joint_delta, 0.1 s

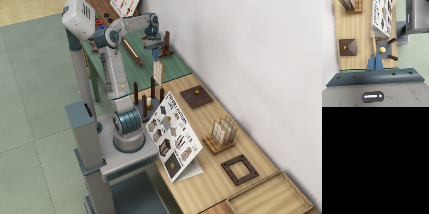R joints -91 40 -60 88 16 83 118, 387 347 386, 0 -37 -93, -100 -4 1, 3. Torso joints 596. Base. Camera -248 -878 1498, 32 59 -74, 89 -46 2

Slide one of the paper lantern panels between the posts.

R500502502507502491500497 B500500500
